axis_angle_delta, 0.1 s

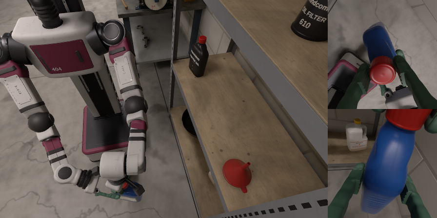R 550 104 602, 31 82 -49, 94 -34 2, 55. L 561 139 693, 1 -6 -100, 86 -51 4, 38. Camera 727 251 1373, -55 13 -82, 22 98 1

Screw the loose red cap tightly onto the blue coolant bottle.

right position: -0.1 0.0 0.1; rotation: 0.12 -0.99 0.00 0.2; gripper: 5.2
left position: -0.1 0.0 0.4; rotation: -0.39 -0.92 -0.06 0.3; gripper: 2.8
